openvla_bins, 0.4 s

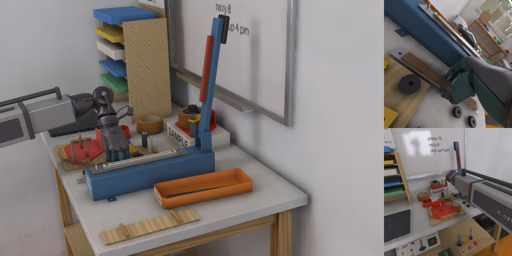R -220 126 1541, 4 94 35, 42 30 -85, 20, tips 15 30 122, 24 66 123, 6 66 122, -8 29 70, -16 30 61. Base. Camera 1444, -4 -94 -35

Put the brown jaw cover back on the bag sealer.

127 79 109 128 128 128 16 128 128 128 128 128 128 128 128 128 128 128 124 128 129 127 128 128 128
